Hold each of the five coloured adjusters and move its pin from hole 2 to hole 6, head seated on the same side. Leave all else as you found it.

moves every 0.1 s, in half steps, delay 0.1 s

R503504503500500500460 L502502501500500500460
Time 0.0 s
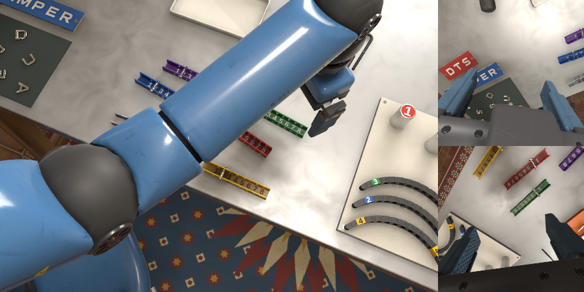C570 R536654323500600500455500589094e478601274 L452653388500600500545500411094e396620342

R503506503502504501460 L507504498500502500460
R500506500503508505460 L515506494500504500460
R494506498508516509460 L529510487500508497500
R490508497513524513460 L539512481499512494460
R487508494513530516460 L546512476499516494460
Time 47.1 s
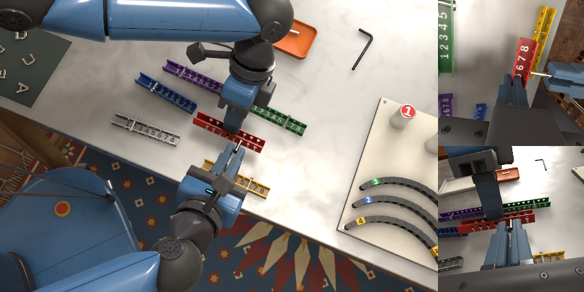C570 R514679312537540584591500459008e424636232 L512685323483591463462460417002e447612339

hold
R503506503
R505506504
R505506507
R503506505
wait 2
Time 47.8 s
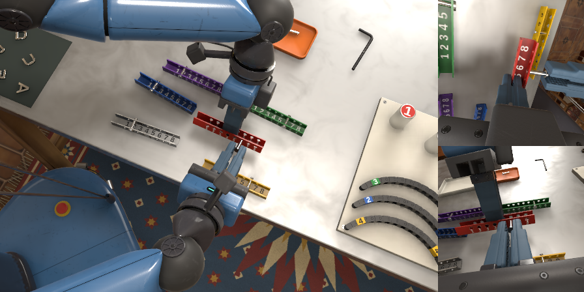C570 R514679313537540584591500459008e425636233 L512685323484591463462460417002e447612339

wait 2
R505506507
R507510514
R507510516
R508510515
R508508512
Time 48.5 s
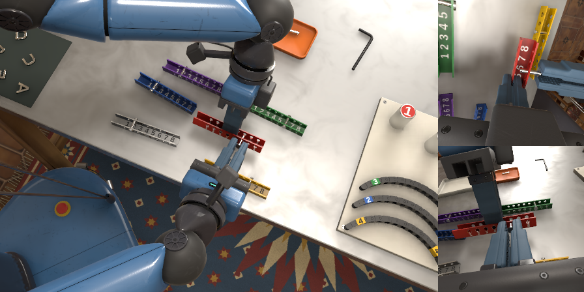C570 R515680315537540583591500459008e426636233 L512685323483592463462460417002e447612339

R505508509
R505508509
R504508508
R505506507
R505506507
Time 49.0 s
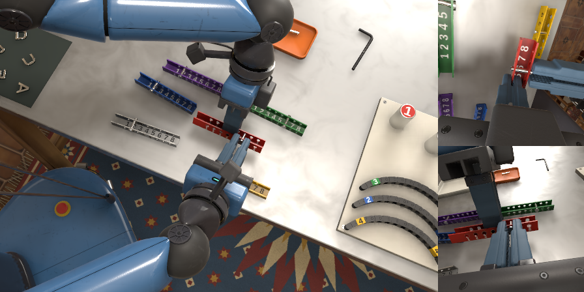C570 R516681317537540584591500459008e429637234 L512685323483592463462460417002e447612339

hold
hold
hold
R503504503498500499510
R503504503498500499509
hold
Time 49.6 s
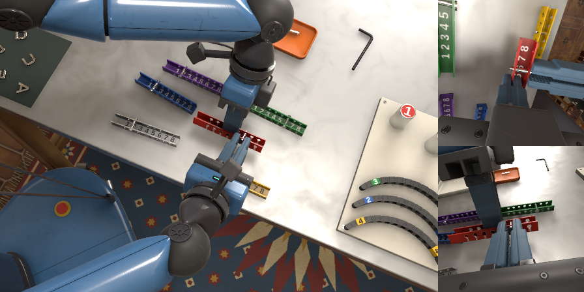C570 R516681318537541583591499459008e429637234 L512685323484592463463460416002e447612339

R503506503
hold
hold
R500502497
R496498489
R492492475 L509506502501500498500
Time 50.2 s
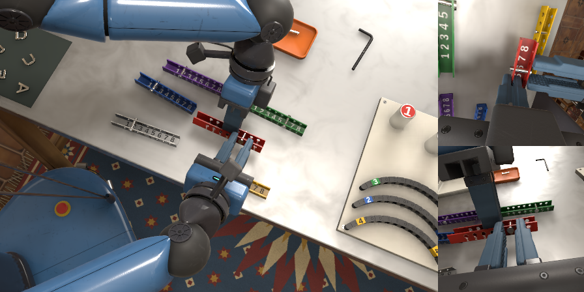C570 R516681317537541583591499459017e429637234 L512685323483592463462460417002e447612339

R485486462 L512510505507502495500
R482482456 L515516507514508493500
R482482456 L518520513522512489500
R484486463 L523522514526512488500
R491490474 L523524514526514485500
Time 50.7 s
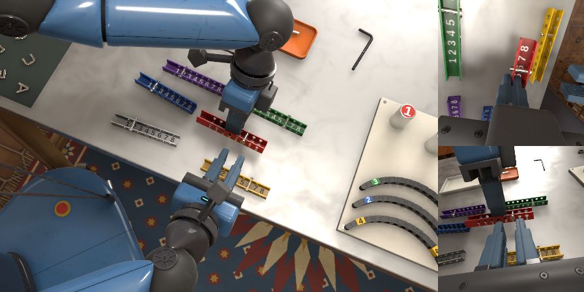C570 R512676307537541583591499459017e420635232 L513687325487595473456470415002e447613337

R496496486 L524524515526514485500
L524524515527514486500
R500504500 L521526512522512489500
L515534507514506493500
L512534505507502495500
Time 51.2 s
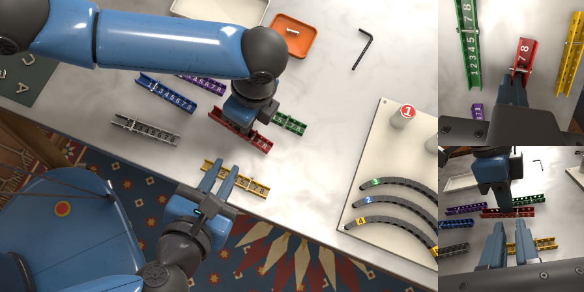C570 R510674303537541583591499459017e416635231 L518692328498600497443497418002e445615332

L509528502
L507522501
L508516499
L508512499500500500510
L507508501500502500508
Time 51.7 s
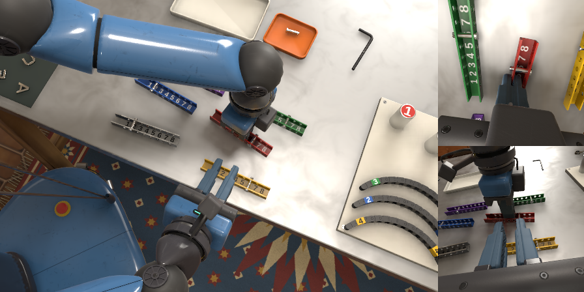C570 R510674303537541583591499459017e416635231 L519698329500600500442500418002e446614332

hold
hold
hold
hold
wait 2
L506494499
